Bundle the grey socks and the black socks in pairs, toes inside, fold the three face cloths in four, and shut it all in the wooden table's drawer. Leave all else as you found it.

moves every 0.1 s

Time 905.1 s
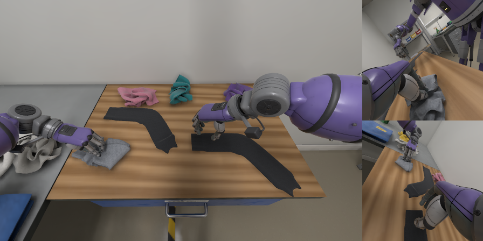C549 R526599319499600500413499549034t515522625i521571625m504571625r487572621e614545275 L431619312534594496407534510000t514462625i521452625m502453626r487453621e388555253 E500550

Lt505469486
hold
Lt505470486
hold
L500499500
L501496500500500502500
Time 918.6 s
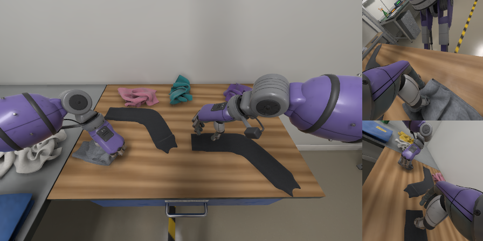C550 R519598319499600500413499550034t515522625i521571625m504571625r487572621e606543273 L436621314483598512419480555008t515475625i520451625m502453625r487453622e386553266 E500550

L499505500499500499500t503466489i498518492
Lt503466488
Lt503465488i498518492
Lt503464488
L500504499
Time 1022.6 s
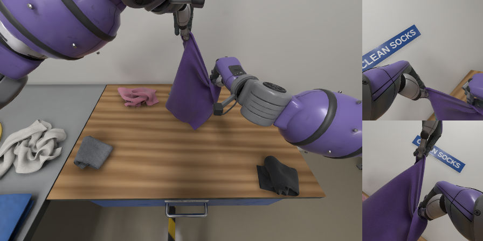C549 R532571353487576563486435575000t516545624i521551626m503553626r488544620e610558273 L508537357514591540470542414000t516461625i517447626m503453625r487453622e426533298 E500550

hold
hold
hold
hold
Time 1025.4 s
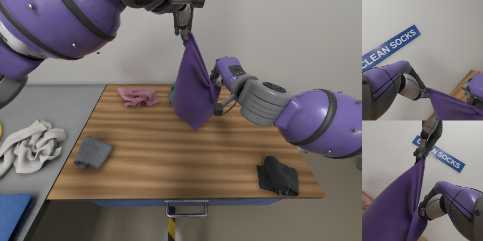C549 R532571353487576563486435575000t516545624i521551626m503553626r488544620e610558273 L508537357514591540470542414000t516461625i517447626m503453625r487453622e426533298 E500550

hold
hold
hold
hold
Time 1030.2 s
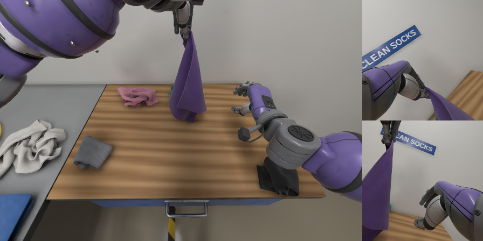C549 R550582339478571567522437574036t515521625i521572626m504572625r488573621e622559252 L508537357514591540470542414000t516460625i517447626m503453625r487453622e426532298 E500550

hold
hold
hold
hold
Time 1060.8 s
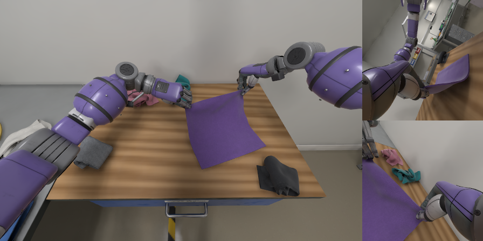C549 R565594369495600506441492581000t516536626i517553626m504548625r488547622e610548278 L510595348562575523427544552000t518459625i516446626m504455624r487453622e432574287 E500550

hold
hold
hold
hold
hold
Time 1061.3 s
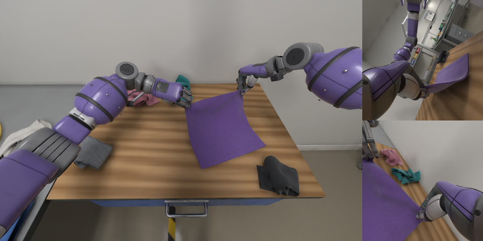C549 R565594369495600507441491581000t516536626i517553626m504548625r488547622e610548278 L510595348562575524427544552000t518459625i516446626m504455624r487453622e433574287 E500550

R502500497 L501500497
R504500492501500501500 L503500493
R506500488 L505499489
R507500484502501501500 L507499485
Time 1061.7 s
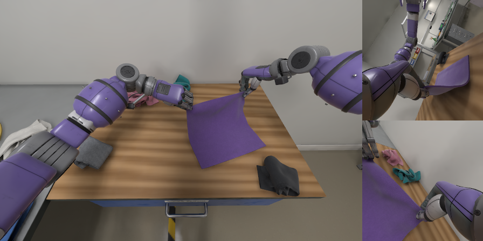C549 R567594365494599509442490581000t516536626i517553626m504548625r488547622e612548275 L511595344562575524427544552000t518459625i516446626m504455624r487453622e431575285 E500550

R508500482502501502500 L507500483
R509500480502501502500e516494479 L507500482
R508500479502500502500 L508501481
R508500480503500502500 L508500481e492504493
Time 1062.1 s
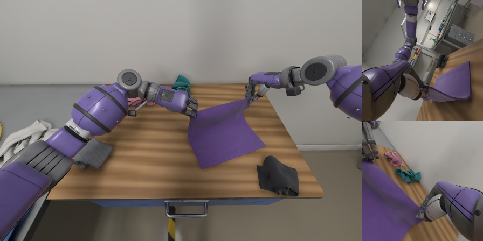C549 R571595357492599512443485581000t516536626i517553626m504548625r488547622e619546266 L515595336562575524427544552000t518459625i516446626m504455624r487453622e429578281 E500550

R508501480503501502500 L508501481501501501500
R508501479503501502500 L508500480502502503500
R508503479503500503500 L508503480504503506500
R508506480504499504500 L508506480505504508500
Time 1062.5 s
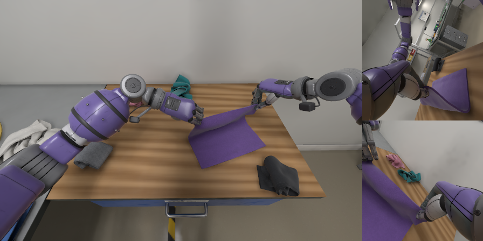C549 R574595348488598518444479580000t516536626i517553626m504548625r488547622e625544256 L518596328557578526426536556000t518459625i516446626m504455624r487453622e426579279 E500550

R508509480505500504500 L507507480505505508500
R508511480505500503500 L507509480506505509500
R507512481504500503500 L507511481506505508500
R507512482504501504500 L507511483505504507500
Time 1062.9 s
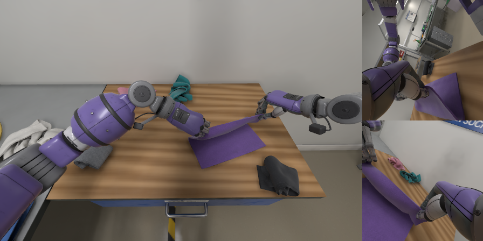C549 R577600340483595525446470579000t516537626i517553626m504548625r488547622e629542246 L521600320549582529426522564000t518459625i516446626m504455624r487453622e425578279 E500550

R506513483504501503500 L506512483503503506500
R506514482505502503500 L506513483503503505500
R505515483505502504500 L506514484502503504500
R504515485504502503500 L506514486502502504500
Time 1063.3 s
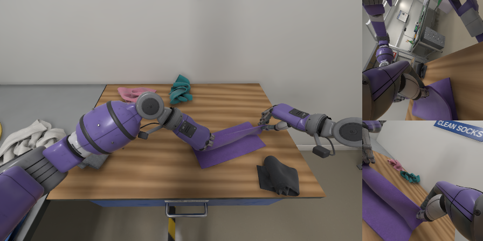C549 R580606332479592532450462578000t516537626i517553626m504548625r488547622e630539239 L524606312544584530428514568000t518459625i516446626m504455624r487453622e426580279 E500550

R503513490503501502500 L504513489502501503500e500501499
R503511493502501502500 L503510492501501502500
R502511494502501501500 L502509494501501501500
R502511494503501501500 L502510493501501501500
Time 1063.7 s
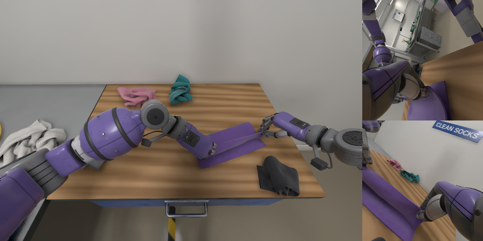C549 R580611329478591536452458577000t516537626i517553626m504548625r488547622e630542235 L525611309542585532428510569000t519459625i516446626m504455624r487453622e426580278 E500550

R503513492503502502500 L502512493
R504514492503502502500 L502513494
R503513494502502501500 L502513495
R502510496502502501500 L501510497
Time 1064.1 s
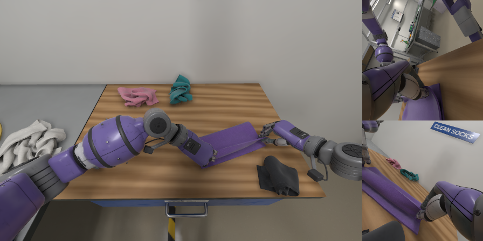C549 R582616326477589540456454577000t516537626i517553626m504549625r488547622e629552228 L526616306542585532428510569000t519459625i516446626m504455624r487453622e426583276 E500550

R501505499 L500505499
hold
hold
hold
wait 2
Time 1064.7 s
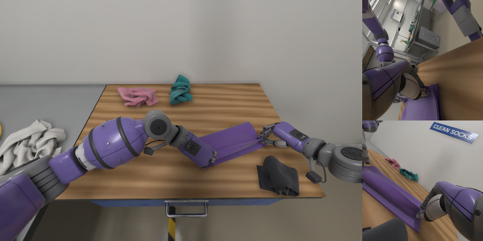C549 R582617326477588541456453577000t516537626i517553626m504549625r488547622e628554227 L526617306542585532428510569000t518459625i516446626m504455624r487453622e426583275 E500550

R498497504 L499496504
R497493508 L497492508
R496490512 L496490512
R495489514 L495490514
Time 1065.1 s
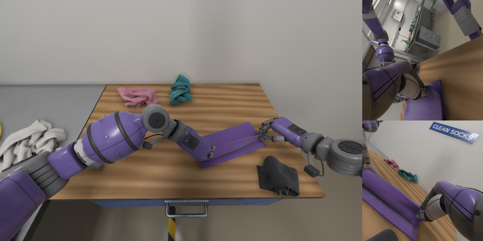C549 R580614330477588541456453577000t516537626i517553626m504549625r488547622e629552230 L525614310542585532428510569000t519459625i516446626m504455624r487453622e426582277 E500550

R495490514 L495491513
R496493511 L496493511
R498496507 L497495508
R499499504 L499498504
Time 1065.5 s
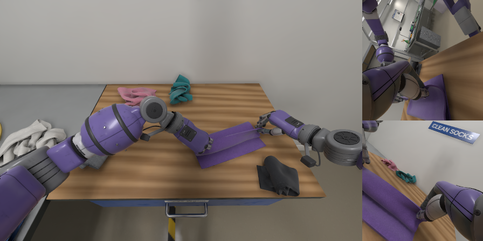C549 R579611334477588541456453577000t516537626i517553626m504549625r488547622e629549236 L523611314542585532428510569000t519459625i516446626m504455624r487453622e427580279 E500550

R500505499501500501500 L501505499
R501510495502500501500 L502511495
R503514491502500501500 L502514492
R504514491503500501500e491528480 L503514491
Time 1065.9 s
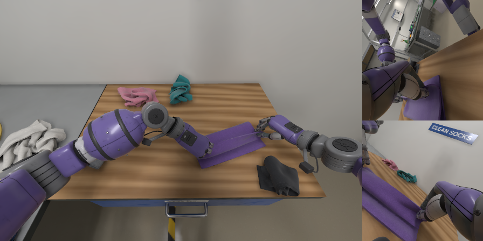C549 R580616332475587543457450575000t516537626i517553626m504549625r488547622e628555232 L524616312542585531428510569000t519459625i516446626m504455624r487453622e427581277 E500550

R504513491503500501500e490527481 L503512491
R504511492502500501500e492520484 L503510492
R503508494501500501500e494514489 L502508494
R501506496 L501505496
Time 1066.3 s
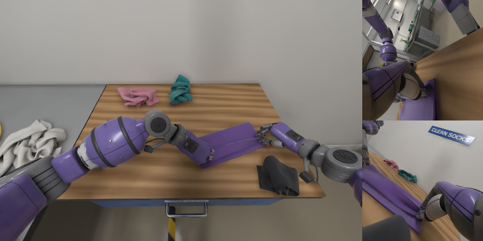C549 R581620329474585546458447574000t516537626i517553626m504549625r488547622e624564225 L525620309542585532428510569000t519459625i516446626m504455624r487453622e427584275 E500550

R500503498 L501503497
L500501499
hold
hold
R499497502 L499497502
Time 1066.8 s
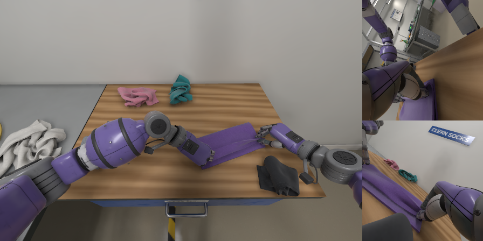C549 R581620329474585546458447574000t516537626i517553626m504549625r488547622e624565224 L525620309542585532428510569000t519459625i516446626m504455624r487453622e427584275 E500550

R498493504 L498493504
R497489507499500499500 L497489507
R496486511498500499500 L497486510
R495484513498500499500 L496484512
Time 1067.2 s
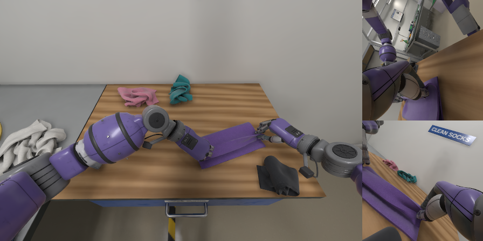C549 R580616332475586544457449575000t516537626i517553626m504549625r488547622e626559229 L524616312542585532428510569000t519459625i516446626m504455624r487453622e427582277 E500550

R495484513497500499500 L496484513
R496485512 L496486512
R497488510499500499500 L496489510
R496490509499500499500 L497490509
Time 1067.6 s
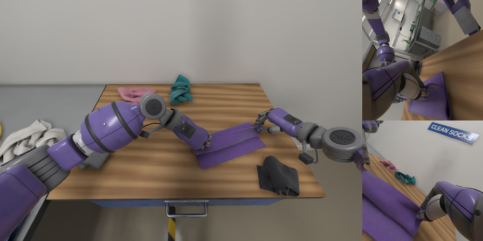C549 R578610337476588542456452576000t516537626i517553626m504549625r488547622e629549238 L522610317542585532428510569000t519459625i516446626m504455624r487453622e427579280 E500550

R497489510499500499500 L496490510
R496489512 L496490512
R496489513 L496489513
R495489513 L495489514
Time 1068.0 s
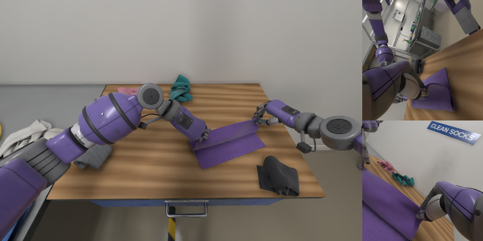C549 R576605342477588541456453576000t516537626i517553626m504549625r488547622e629542244 L521605322542585532428510569000t519459625i516446626m504455624r487453622e427576282 E500550

R496489513 L495490514
R496492511 L496492511
R498495508 L497495507
L499498503
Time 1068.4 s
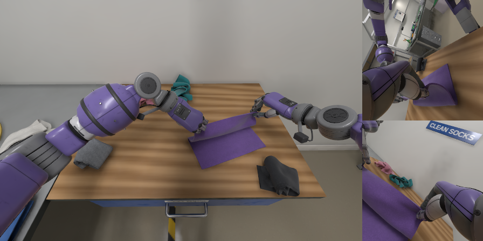C549 R575602346477588541456453577000t516537626i517553626m504549625r488547622e628539250 L519602326542585531428510569000t519459625i516446626m504455624r487453622e428574284 E500550

hold
hold
R499500500
hold
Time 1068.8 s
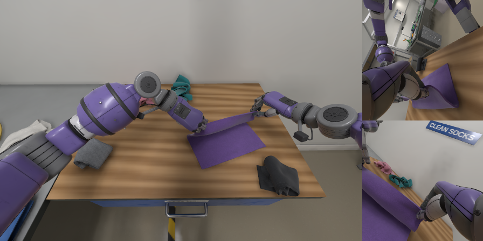C549 R575602346477588541456453577000t516537626i517553626m504549625r488547622e628538250 L519602327542585532428510569000t519459625i516446626m504455624r487453622e428574285 E500550

hold
hold
R501502498 L500501498
R501504496 L501503496
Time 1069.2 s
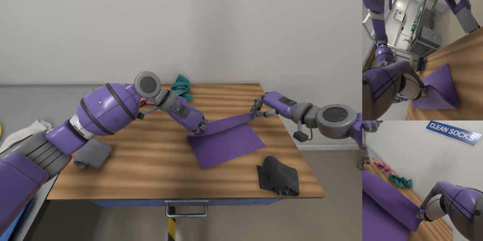C549 R575602346477588541456453576000t516537626i517553626m504549625r488547622e628539250 L519602326542585532428510569000t519459625i516446626m504455624r487453622e428574284 E500550

R502505494 L502506494
R503507493501500501500 L503508493
R503509491 L503509491
R504510490501500501500 L503509490e497502496
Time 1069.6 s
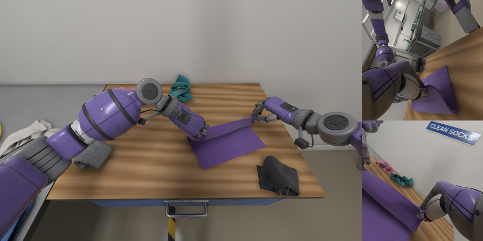C549 R576605343476588541456452576000t516537626i517553626m504549625r488547622e628543245 L520605323542585532428510569000t519459625i516446626m504455624r487453622e428576283 E500550

R503509490 L503509490
R504511489501501501500 L504510490
R504510491502500501500 L504511490
R504511490 L504511490
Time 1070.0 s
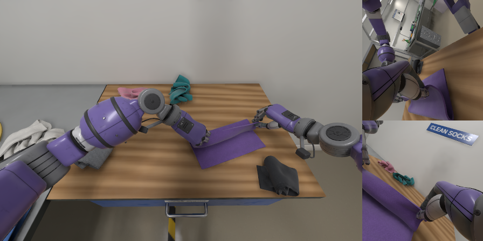C549 R577609339475587543457450575000t516537626i517553626m504549625r488547622e628551238 L521610319542585532428510569000t519459625i516446626m504455624r487453622e427578281 E500550

R504511490501500500500 L503510490
R503510491502501501500 L503510490
R504511491 L503510491
R504512490501500501500 L503511491
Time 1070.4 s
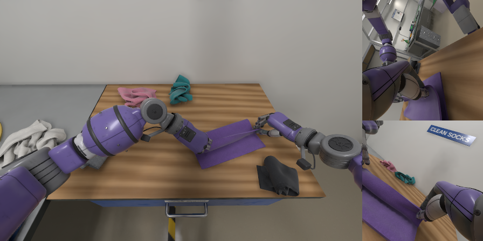C549 R579614335474586545458448574000t516537626i517553626m504549625r488547622e626559231 L523614315542585532428510569000t519459625i516446626m504455624r487453622e427581278 E500550

R503510491 L503511491
R503511491501500500500 L503511491
R503511492 L503510492
R503509493 L503508493
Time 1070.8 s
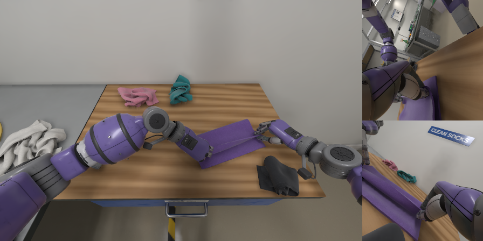C549 R580619331474585546458447574000t516537626i517553626m504549625r488547622e624565226 L524619311542585532428510569000t519459625i516446626m504455624r487453622e427583276 E500550

R502507495 L502507494
R501506496 L501505496
R501503498 L500503498
hold
